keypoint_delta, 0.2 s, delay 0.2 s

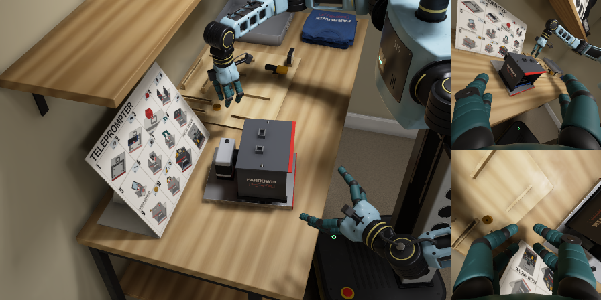R -35 887 1149, 8 100 3, 46 -1 -89, 22, tips 19 -19 130, 19 19 131, -19 19 131, -19 -20 131. L 184 810 673, -51 20 84, 66 -53 53, 112, tips 19 66 131, 19 -66 131, -19 -66 131, -19 66 131. Base. Camera 1024, -4 69 72, 100 5 0

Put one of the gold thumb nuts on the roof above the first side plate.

R474545579473499496495501500t500500500i500500500m500500500r500500500 L500500500i500500500r500499500 B500500500
